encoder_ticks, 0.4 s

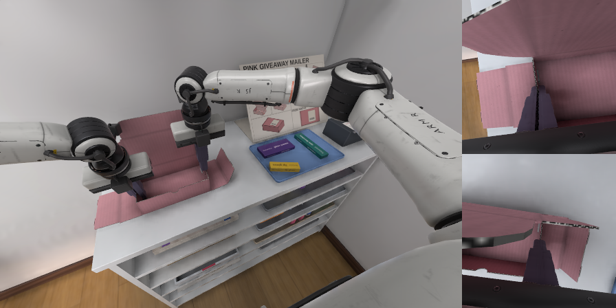R joints 96 22 -96 82 -87 85 -123, 531 -93 56, 7 0 -100, 3 -100 0, 0. L joints 111 22 -123 98 -88 59 -105, 524 106 17, 26 1 -97, 4 -100 0, 2. Torso joints 271. Base. Head -22 42. Camera 146 -31 447, 69 -28 -67, -37 -93 0
3144,2301,954,2977,1059,3016,650,0,3315,2300,644,3158,1049,2721,855,2,271,0,0,2048,1797,2527

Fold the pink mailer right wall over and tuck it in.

3199,2344,1003,3002,1099,3056,632,0,3299,2290,639,3143,1043,2715,856,0,270,0,0,2048,1797,2527
